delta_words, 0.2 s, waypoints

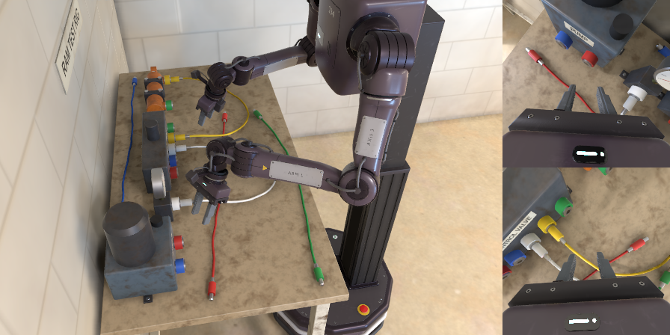R -172 979 1311, -31 93 17, 50 0 87, 40. L -151 978 860, -32 91 -27, -65 0 76, 40. Base. Camera 1088, -1 68 73, 100 1 0

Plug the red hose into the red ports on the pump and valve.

R right 10 down 1 away 18 tipaway 1 cw 9 tipright 1 L right 5 down 1 near 25 tipnear 1 ccw 7 B500500500
